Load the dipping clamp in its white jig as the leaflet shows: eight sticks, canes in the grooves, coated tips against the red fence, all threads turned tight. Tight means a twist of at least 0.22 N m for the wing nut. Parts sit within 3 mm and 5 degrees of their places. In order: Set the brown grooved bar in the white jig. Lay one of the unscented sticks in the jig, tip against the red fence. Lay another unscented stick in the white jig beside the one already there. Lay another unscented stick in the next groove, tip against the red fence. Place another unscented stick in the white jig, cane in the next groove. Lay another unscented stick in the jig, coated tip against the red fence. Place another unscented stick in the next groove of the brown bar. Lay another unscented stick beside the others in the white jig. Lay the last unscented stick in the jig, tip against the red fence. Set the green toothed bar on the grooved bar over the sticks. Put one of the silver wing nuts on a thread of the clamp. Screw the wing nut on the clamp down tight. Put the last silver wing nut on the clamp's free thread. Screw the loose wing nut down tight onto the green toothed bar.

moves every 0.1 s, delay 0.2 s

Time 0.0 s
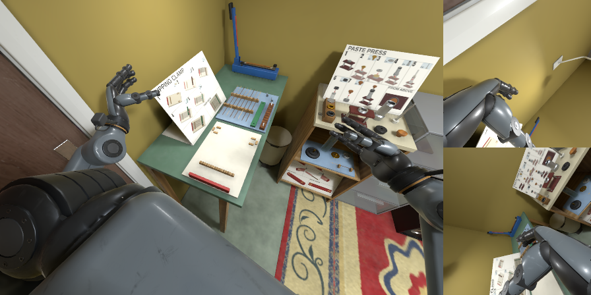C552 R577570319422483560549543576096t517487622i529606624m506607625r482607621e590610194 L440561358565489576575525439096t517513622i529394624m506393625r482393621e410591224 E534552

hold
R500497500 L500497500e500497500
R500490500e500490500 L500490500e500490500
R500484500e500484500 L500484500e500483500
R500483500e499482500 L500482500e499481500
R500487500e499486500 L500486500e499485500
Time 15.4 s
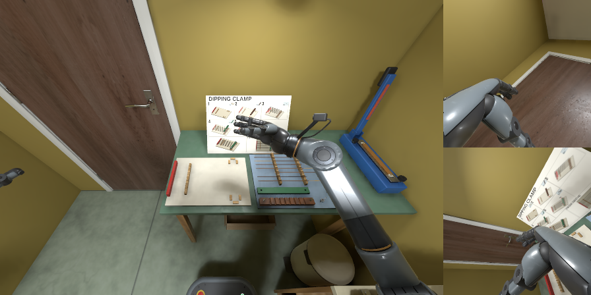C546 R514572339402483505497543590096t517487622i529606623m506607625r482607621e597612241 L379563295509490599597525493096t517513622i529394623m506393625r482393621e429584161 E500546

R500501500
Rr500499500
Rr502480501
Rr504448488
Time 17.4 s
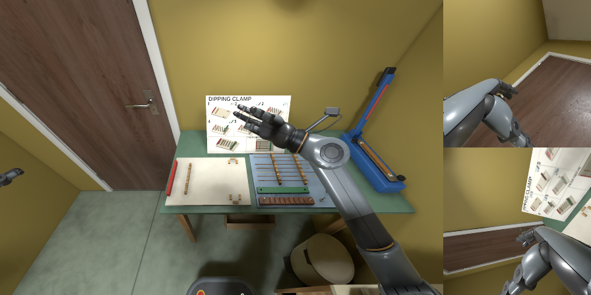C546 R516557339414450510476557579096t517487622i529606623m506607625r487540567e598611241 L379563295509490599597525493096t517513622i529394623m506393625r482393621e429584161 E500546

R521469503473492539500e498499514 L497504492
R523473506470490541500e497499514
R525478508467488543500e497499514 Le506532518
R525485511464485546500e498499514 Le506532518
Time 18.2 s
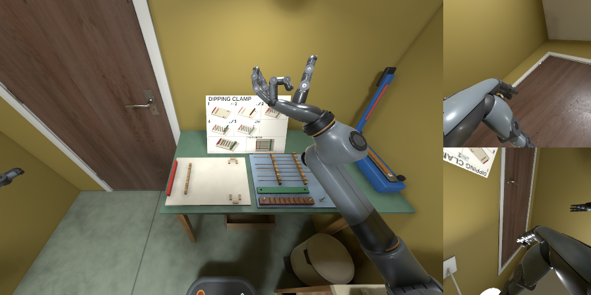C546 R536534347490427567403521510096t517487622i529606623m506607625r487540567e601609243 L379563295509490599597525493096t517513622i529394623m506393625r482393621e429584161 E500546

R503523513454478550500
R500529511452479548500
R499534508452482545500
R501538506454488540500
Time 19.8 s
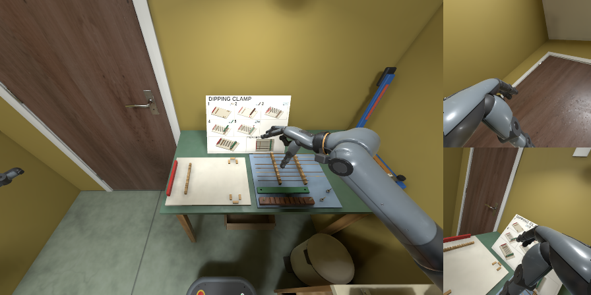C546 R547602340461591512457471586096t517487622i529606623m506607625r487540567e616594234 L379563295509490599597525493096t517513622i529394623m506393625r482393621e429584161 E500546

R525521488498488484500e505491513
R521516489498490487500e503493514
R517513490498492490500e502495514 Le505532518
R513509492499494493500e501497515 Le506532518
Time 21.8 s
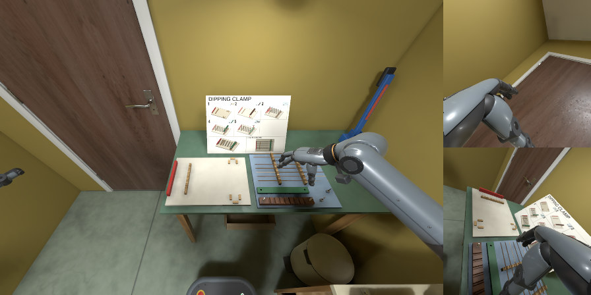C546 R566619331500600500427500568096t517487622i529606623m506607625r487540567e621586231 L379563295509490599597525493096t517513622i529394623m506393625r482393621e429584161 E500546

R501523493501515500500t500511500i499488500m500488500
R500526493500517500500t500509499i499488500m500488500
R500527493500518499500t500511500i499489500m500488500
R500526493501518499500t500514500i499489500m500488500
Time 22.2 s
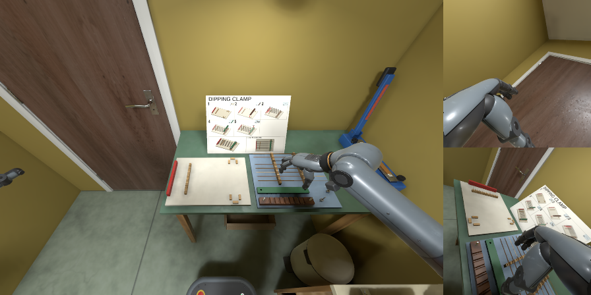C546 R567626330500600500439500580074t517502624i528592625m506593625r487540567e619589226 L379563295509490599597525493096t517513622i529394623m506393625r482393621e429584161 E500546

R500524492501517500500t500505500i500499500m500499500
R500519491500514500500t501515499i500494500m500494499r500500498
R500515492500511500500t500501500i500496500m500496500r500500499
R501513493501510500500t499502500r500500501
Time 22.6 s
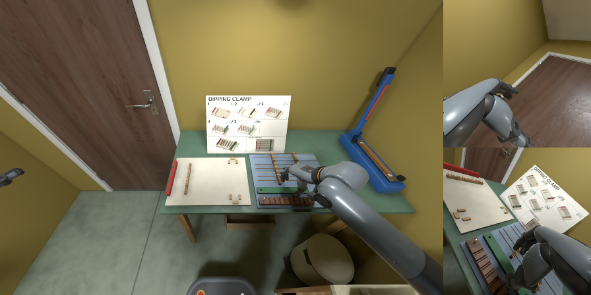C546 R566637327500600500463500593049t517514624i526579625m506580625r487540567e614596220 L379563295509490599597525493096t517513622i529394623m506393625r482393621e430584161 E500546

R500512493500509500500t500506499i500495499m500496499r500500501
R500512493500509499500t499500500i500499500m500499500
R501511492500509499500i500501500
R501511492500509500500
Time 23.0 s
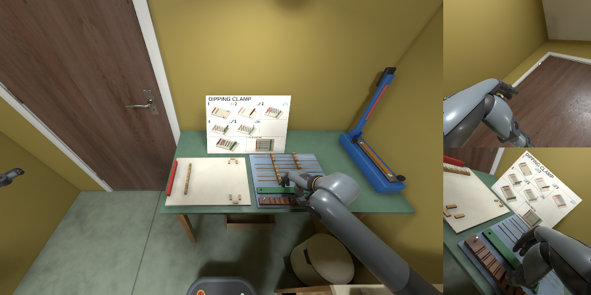C546 R566642325500600500478500597039t517520623i526575625m506576624r487540567e609601215 L379563295509490599597525493096t517513622i529394623m506393625r482393621e429584161 E500546

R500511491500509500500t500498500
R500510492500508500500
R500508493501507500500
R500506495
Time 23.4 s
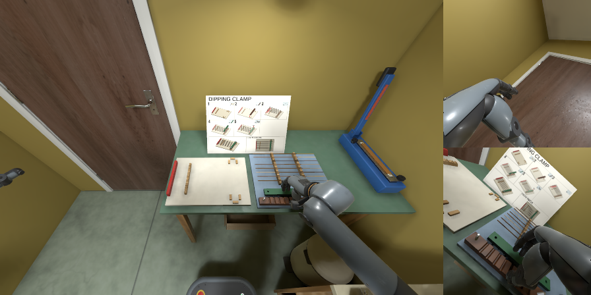C546 R567647322500600500491500600041t516519624i526576625m506576624r487540567e605605211 L379563295509490599597525493096t517513622i529394623m506393625r482393621e429584161 E500546

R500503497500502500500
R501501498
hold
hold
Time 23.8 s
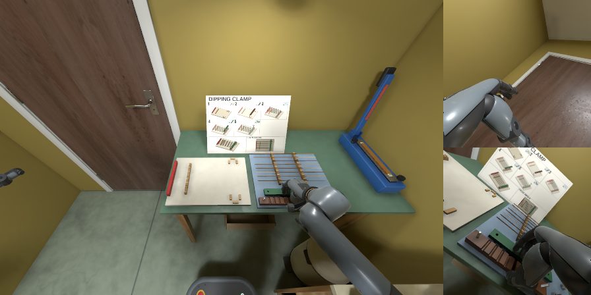C546 R566649321500600500498500600041t517518623i526576625m506576624r487540567e602606209 L379563295509490599597525493096t517513622i529394623m506393625r482393621e430584161 E500546

hold
R500507496
R499512494
R500512493
R500510493
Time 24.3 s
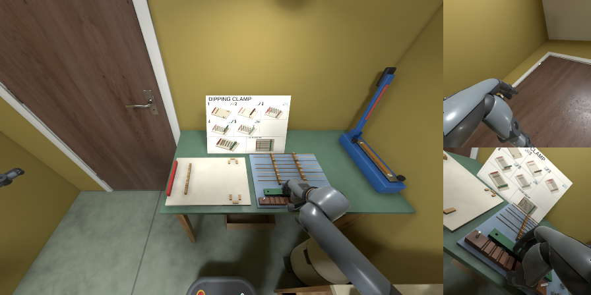C546 R567650321500600500498500600041t517518623i526576625m506576624r487540567e602606209 L379563295509490599597525493096t517513622i529394623m506393625r482393621e429584161 E500546

R500510495
R500510497
hold
hold
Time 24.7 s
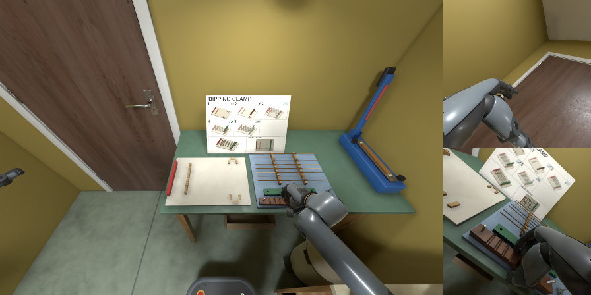C546 R566653319500600500498500600041t517518623i526576625m506574624r487540567e601606207 L379563295509490599597525493096t517513622i529394623m506393625r482393621e430584161 E500546

Rm500503501
Rm500504502
Rt500503500i500497500m500500501
Rt500505500i500495500m500497501
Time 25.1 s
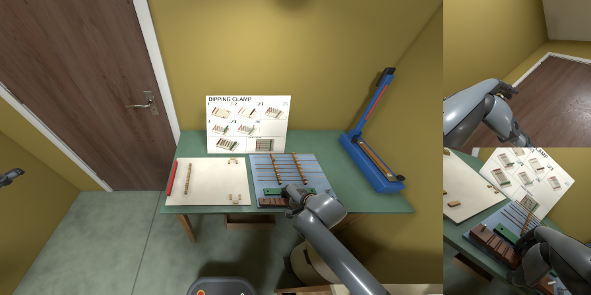C546 R566654319501600501498499600040t517518623i526576625m506573623r487540567e600607206 L379563295509490599597525493096t517513622i529394623m506393625r482393621e430584161 E500546

Ri500495500m500496501
Rt500504500i500495500m500503501
Rt500504500i500495500
Rt500504500i500495500m500504500
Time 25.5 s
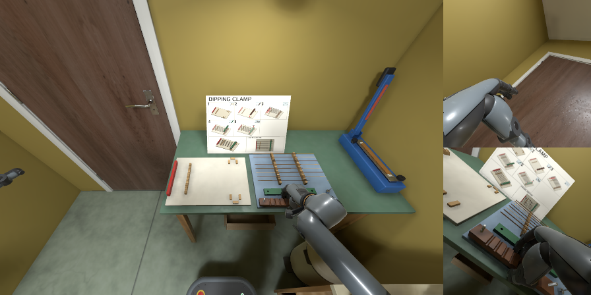C546 R566654319501600501498499600032t517522623i526571625m506570624r487540567e600607206 L379563295509490599597525493096t517513622i529394623m506393625r482393621e430584161 E500546

Rt500504500i500501500
Rt500499500i500499500m500501501
Rt501506499i500495499m500498500r500500499
Rt501513497i499491498m500495499r500500497
R501504498t502518495i499490497m500493498
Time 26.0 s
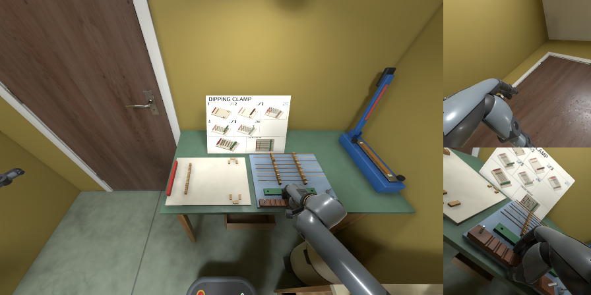C546 R566654319500600501499499600028t517525624i525568625m506571624r487540567e600607206 L379563295509490599597525493096t517513622i529394623m506393625r482393621e430584161 E500546

R501495498r500500497
R499484498499499500500t502516495i499488497m500494499r500500497
R493477503500494500500r500500497
R487477506499488500500r500500497
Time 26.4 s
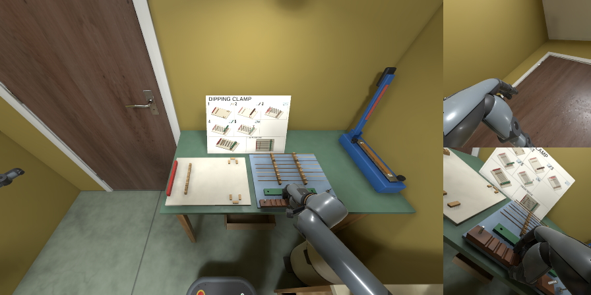C546 R566652319500600500498500600023t516528623i525567625m506569623r487540563e600606206 L379563295509490599597525493096t517513622i529394623m506393625r482393621e429584161 E500546

R483486509499485500500r500500497
R480493511500483500500
R480498511500482500500i499489497r500501498
R479498510500482500500
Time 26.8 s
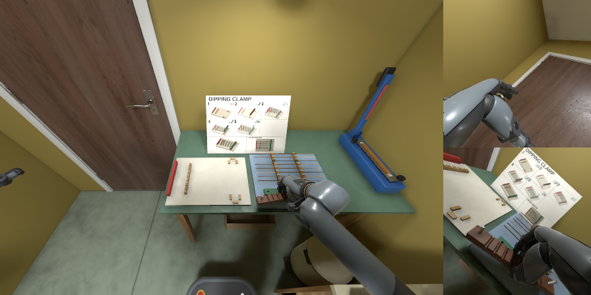C546 R560644322501600500480500598023t516528623i525567625m506568624r487541559e605604213 L379563295509490599597525493096t517513622i529394623m506393625r482393621e430584161 E500546

R479498510500482501500
R480498510500482501500t503516496r500501499
R480499511500482500500
R480500511500482500500
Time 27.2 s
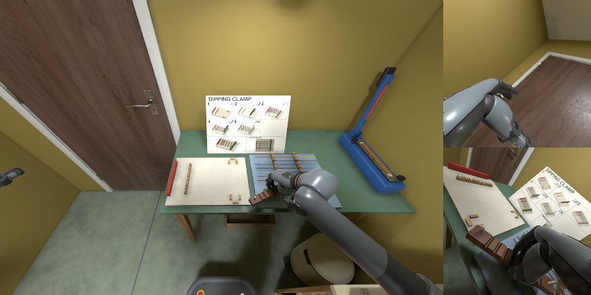C546 R551643327501600500454501589023t516528623i525567625m506568624r487542558e609603224 L379563295509490599597525493096t517513622i529394623m506393625r482393621e430584161 E500546

R479499511500482501500
R479500510500483501500
R479501510500483500500
R479501511500482500500
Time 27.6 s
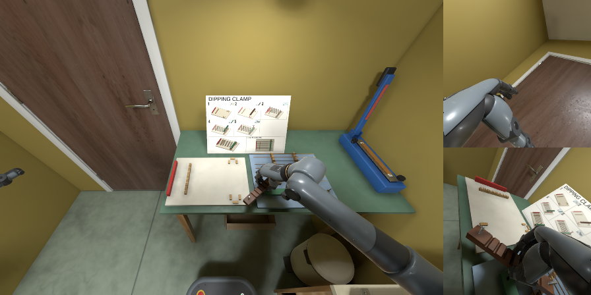C546 R542643333501600500432501573023t516528623i525567625m506568624r487542557e610601237 L379563295509490599597525493096t517513622i529394623m506393625r482393621e430584161 E500546

R480501511500482501500
R480501511500482501500
R479502511500482500500
R479502510500483500500
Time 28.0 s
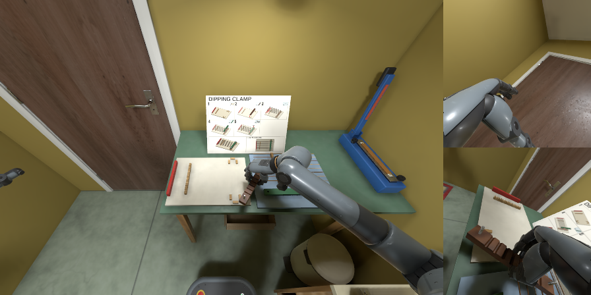C546 R533644338501600499415501552023t516528623i525567625m506568624r487542557e608599250 L379563295509490599597525493096t517513622i529394623m506393625r482393621e430584161 E500546

R479501510500483501500
R480501511501483501500
R479501510500482500500
R480501510500482500500
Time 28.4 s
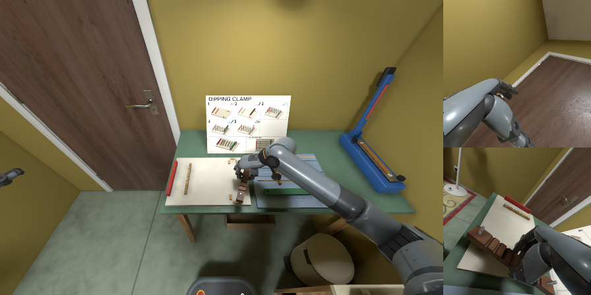C546 R524644343500600500404500528023t516528623i525567625m506568624r487542557e603598263 L379563295509490599597525493096t517513622i529394623m506393625r482393621e430584161 E500546

R481501509500484500500
R483503508500486500500
R490509505500491500500
R496515501501496500500
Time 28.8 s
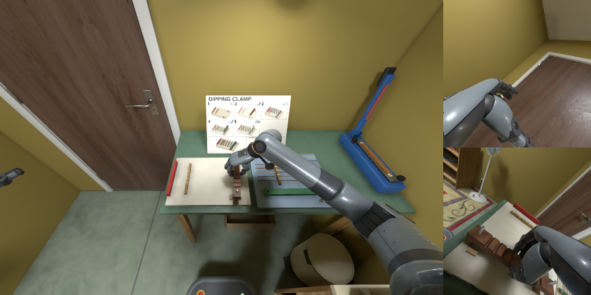C546 R515645348501600499400501503023t516528623i525567625m506568624r487542557e594597275 L379563295509490599597525493096t517513622i529394623m506393625r482393621e430584161 E500546

R499514498
R500510498
R501506498500500500500
R501504499
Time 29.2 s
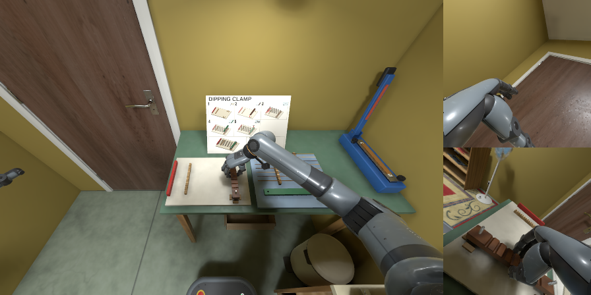C546 R513650349500600500400500496023t516528623i525567625m506568624r487542557e590597278 L379563295509490599597525493096t517513622i529394623m506393625r482393621e429584161 E500546

hold
R500500498
hold
hold
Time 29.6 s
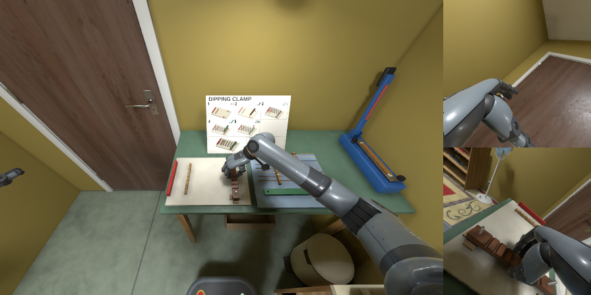C546 R513652349500600500400500496023t516528623i525567625m506568624r487542557e589598278 L379563295509490599597525493096t517513622i529394623m506393625r482393621e430584161 E500546

hold
R501500498501501500500
R501500498501502501500
hold
R502499499501501501500
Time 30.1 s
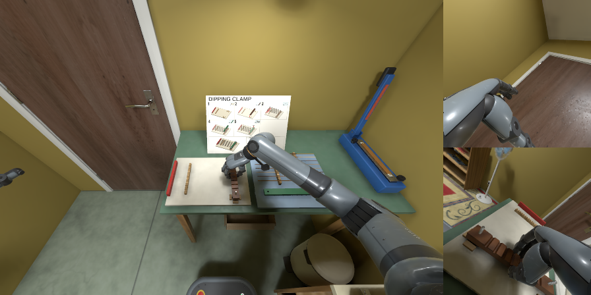C546 R513652349500600500400500497023t516528623i525567625m506568624r487542557e589598277 L379563295509490599597525493096t517513622i529394623m506393625r482393621e430584161 E500546

R502499499501502501500
R502500498501502501500
hold
hold
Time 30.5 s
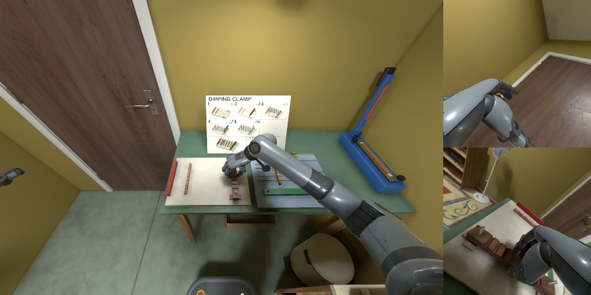C546 R513651349499600501400499499023t516528623i525567625m506568624r487542557e590598276 L379563295509490599597525493096t517513622i529394623m506393625r482393621e429584161 E500546

hold
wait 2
R501503499500501501500
R501505499
R500507498
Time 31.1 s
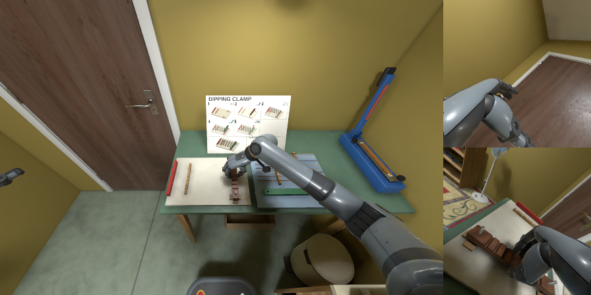C546 R513652349498600502400498500023t516528623i525567625m506568624r487542557e591599276 L379563295509490599597525493096t517513622i529394623m506393625r482393621e429584161 E500546

R500506498
R500504498
R500502498
hold
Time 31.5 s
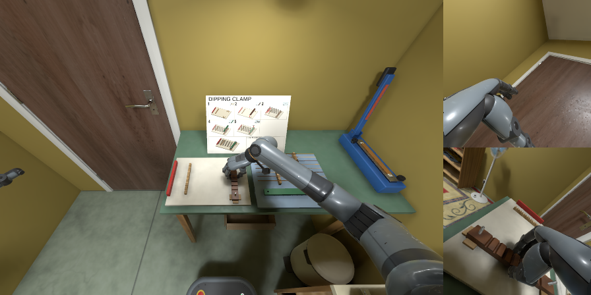C546 R513654349497600501400497501023t516528623i525567625m506568624r487542557e590599275 L379563295509490599597525493096t517513622i529394623m506393625r482393621e430584161 E500546

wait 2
Rt502508498i500494498m500498499
Rt500501500i500500501m500499500
Rt500499500i500501500m500501500
Rt500499500i500502500m500502500
R501501499t500498500i500502499m500503500
Rt500498500i500503500m500503500
Rt500493500i501506500m500506501r500499503
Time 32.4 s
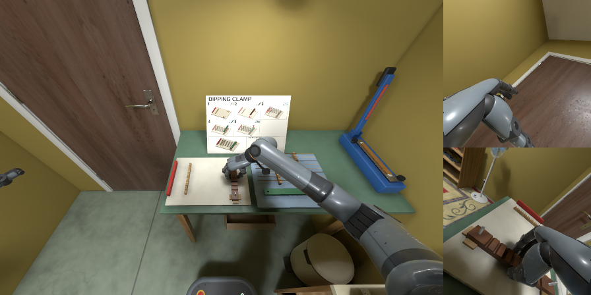C546 R513654349497600502400497501027t516526623i525568625m506569624r487542557e590600275 L379563295509490599597525493096t517513622i529394623m506393625r482393621e429584161 E500546

Rt501494500m500504501r500498506
Rr500498506
Rr500499506
hold
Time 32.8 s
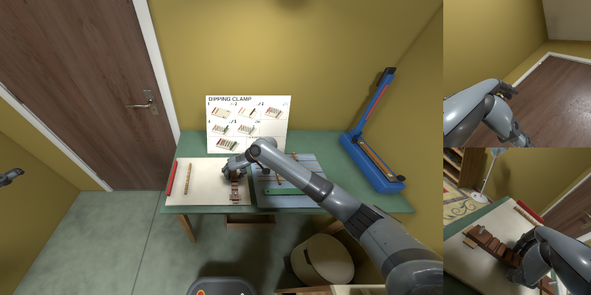C546 R514655349497600502400497501037t516520623i526574625m506575624r487541560e590600275 L379563295509490599597525493096t517513622i529394623m506393625r482393621e429584161 E500546

hold
R500499498r500500501
R500495498
R501487498
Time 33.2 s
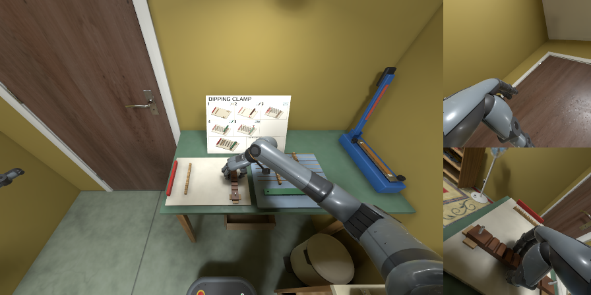C546 R513654349497600502400497501040t517519623i526575625m506575625r487540566e590600275 L379563295509490599597525493096t517513622i529394623m506393625r482393621e429584161 E500546

R501478498
R500474498
R500477498
R500485499
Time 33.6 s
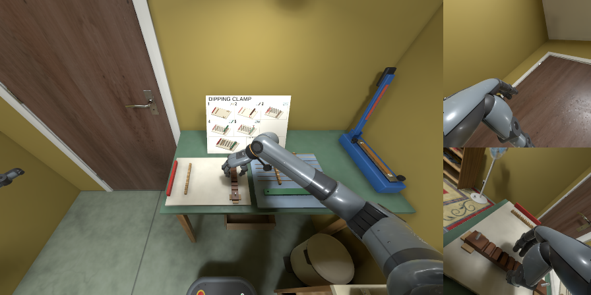C546 R514647349497600502400497501040t517519623i526575625m506575625r487540566e591598276 L379563295509490599597525493096t517513622i529394623m506393625r482393621e429584161 E500546

R500494499
hold
hold
Rt500499500i500502500m500499500
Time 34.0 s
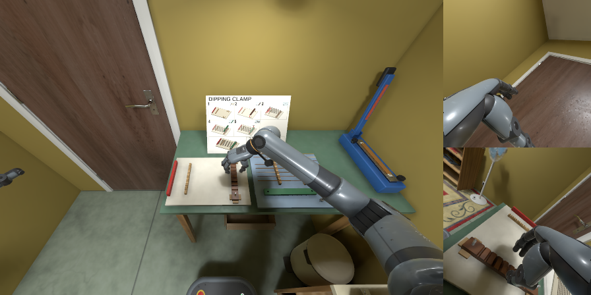C546 R513642349497600502400497501040t517519623i526575625m506575625r487540566e593596277 L379563295509490599597525493096t517513622i529394623m506393625r482393621e429584161 E500546

Rt500492501i501509501m500490495
Rt500481501i502519501m500478480
Rt500475500i502522500m500472462
Rt500477498i502520498m500481458
Rt500486497m500493474
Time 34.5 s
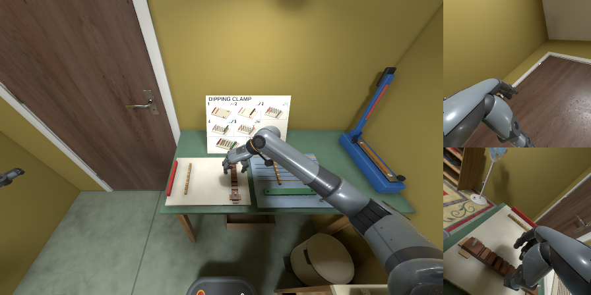C546 R513642349497600502400497501051t517506625i527589626m506557611r487540566e593596277 L379563295509490599597525493096t517513622i529394623m506393625r482393621e430584161 E500546

Rm500499489
Rm500499496
Ri500501500
Rm500500499
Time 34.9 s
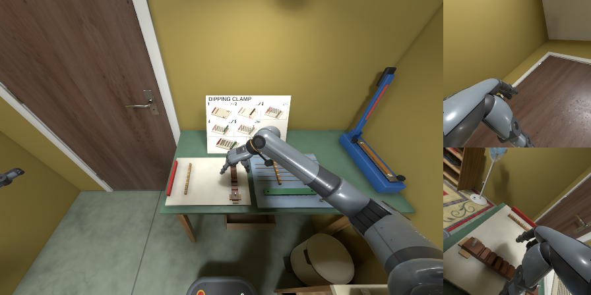C546 R513642349497600502400497501070t517488622i529605624m506544577r487540566e593596277 L379563295509490599597525493096t517513622i529394623m506393625r482393621e429584161 E500546

hold
hold
R504500498501504502500t500509502i500497501
R507499497502508503500t500514502i499492501
R511499496503511504500t500516498i499489501
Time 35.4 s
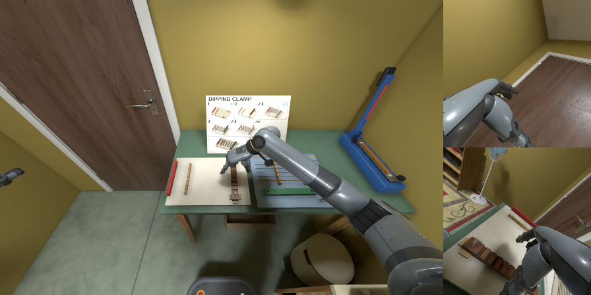C546 R513642349497600502400497501070t517488622i529604624m506544575r487540566e593596277 L379563295509490599597525493096t517513622i529394623m506393625r482393621e430584161 E500546

R513499496503514505500t500512494i499490499
R515500496503516506500t500511488
R515500497504517506500t501512487i500494493
R514500496504517506500t500511490i499490486
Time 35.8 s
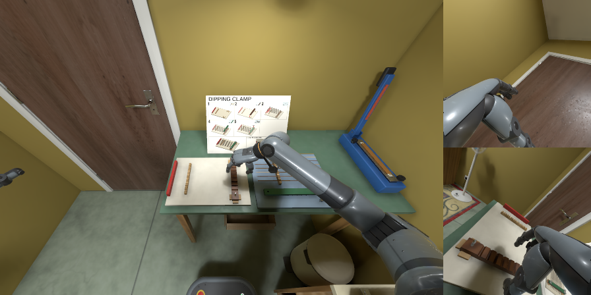C546 R518641349491599506402490519044t517507620i528590625m506544575r487540566e598599269 L379563295509490599597525493096t517513622i529394623m506393625r482393621e429584161 E500546

R514500495504517506500t500510495i499489486
R514500496504517506500t500509498i500490490
R514500496503516506500t500512499i499490496
R514501495503516506500i499490499
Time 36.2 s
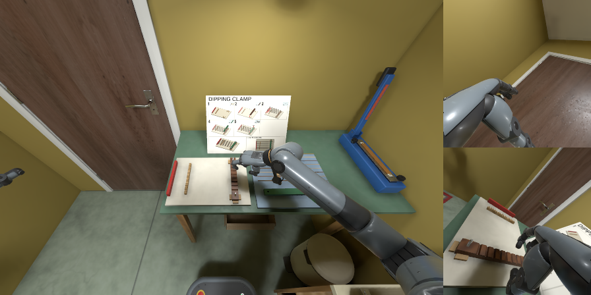C546 R524641348484598515412479543024t517520608i527578611m506544575r487540566e603602256 L379563295509490599597525493096t517513622i529394623m506393625r482393621e429584161 E500546

R515501495503517506500t500506500i499488500
R516501495503518505500i499490500
R516501495502518504500t500502500i500495500
R516501495501517504500t500494500
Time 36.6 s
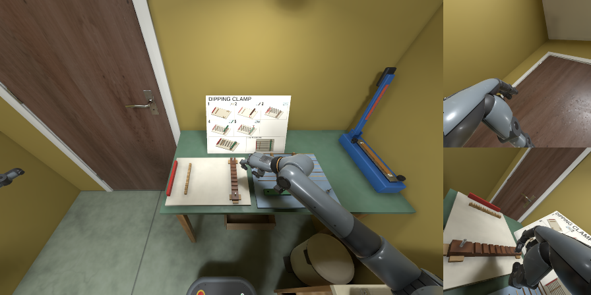C546 R530640347480595523428470562007t517531608i526564609m506544575r487540566e603607243 L379563295509490599597525493096t517513622i529394623m506393625r482393621e429584161 E500546

R517501496501517504500t500498499i499495498m500500498r500500499
R517502496501518504500t500501500i500499500m500499500r500500501
R517502495501518504500m500500501
R517502495501517503500t500502500i500501501m500500501r500500501
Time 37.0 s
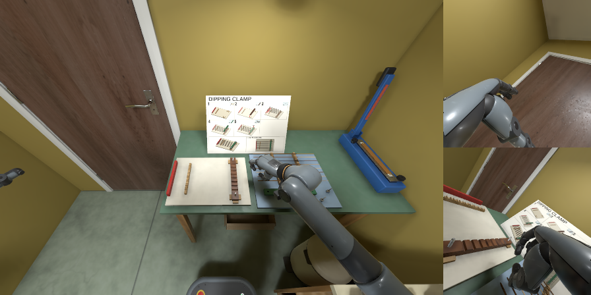C546 R538640347481594530449465578006t517529607i525559608m506544574r487540566e597613230 L379563295509490599597525493096t517513622i529394623m506393625r482393621e429584161 E500546

R517501495501518503500t501503499i500496499m500500499r500500499
R518501496501518504500t500501500i500500501m500500499r500501500
R517502496501518504500t500501500i500501500m500500501
R517502496501518503500m500500501
